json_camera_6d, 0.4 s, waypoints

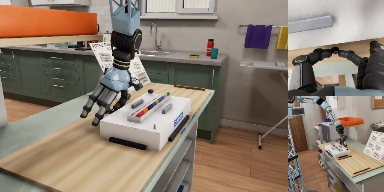R -123 58 879, -24 90 36, -57 17 -80, 17, tips 0 -24 158, 30 108 170, 0 16 160, -30 105 171. Camera 352, 2 -96 -29
{"arm": {"position": [-0.123, 0.058, 0.879], "rotation": [0.783, 0.398, -0.477, -0.574, 0.169, -0.801], "gripper": 0.017, "thumb": [0.000, -0.024, 0.158], "index": [0.030, 0.108, 0.170], "middle": [0.000, 0.016, 0.160], "ring": [-0.030, 0.105, 0.171]}}

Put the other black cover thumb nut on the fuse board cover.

{"arm": {"position": [-0.124, 0.053, 0.878], "rotation": [0.784, 0.397, -0.477, -0.574, 0.171, -0.801], "gripper": 0.002, "thumb": [0.000, -0.021, 0.156], "index": [0.030, 0.112, 0.167], "middle": [0.000, 0.013, 0.158], "ring": [-0.030, 0.109, 0.168]}}
